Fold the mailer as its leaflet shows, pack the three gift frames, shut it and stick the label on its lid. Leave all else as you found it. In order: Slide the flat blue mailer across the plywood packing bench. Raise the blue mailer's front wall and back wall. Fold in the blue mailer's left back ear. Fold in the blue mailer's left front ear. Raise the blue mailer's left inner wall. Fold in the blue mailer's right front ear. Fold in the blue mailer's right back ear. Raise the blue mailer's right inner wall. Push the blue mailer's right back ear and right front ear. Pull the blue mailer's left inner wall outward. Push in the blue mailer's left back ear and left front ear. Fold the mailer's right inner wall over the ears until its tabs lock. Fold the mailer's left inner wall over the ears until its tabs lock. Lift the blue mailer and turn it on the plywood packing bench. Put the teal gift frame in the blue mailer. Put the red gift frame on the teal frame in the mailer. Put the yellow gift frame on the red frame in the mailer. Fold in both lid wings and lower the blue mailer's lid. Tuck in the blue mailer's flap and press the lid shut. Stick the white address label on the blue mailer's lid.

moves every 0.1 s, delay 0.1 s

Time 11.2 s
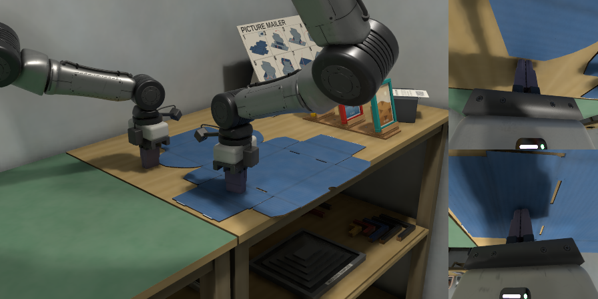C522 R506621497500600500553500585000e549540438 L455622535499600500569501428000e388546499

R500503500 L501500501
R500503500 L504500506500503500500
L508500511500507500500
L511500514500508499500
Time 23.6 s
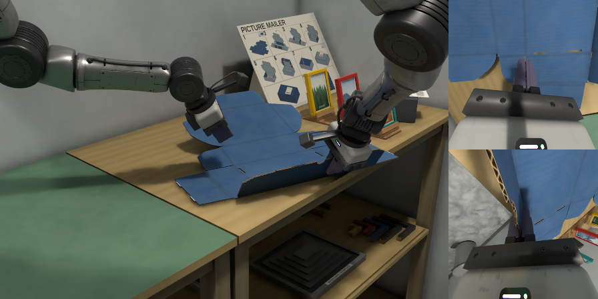C522 R560616511479586546463449578003e568525427 L499601527544582536517532407000e400545496

L486499499513513504500
L485504500513514504500
L483507503512514505500
L484508504512513505500e484496511
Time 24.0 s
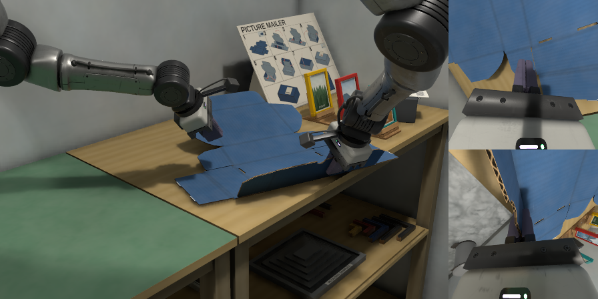C522 R560616511479586546463449578003e568525426 L494601527546578541499547412000e395545498

Re502498503 L484509504513513505500
L483510504513514505500
L483509504512514505500
L483509504512514505500
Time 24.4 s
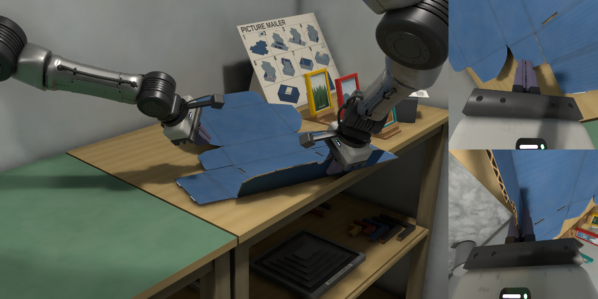C522 R560616511479586546463449578003e568524427 L487605529550574546478562425000e388544502

L483509504513513505500
L483509504513513504500
L484509503512514504500
L483509504512514505500
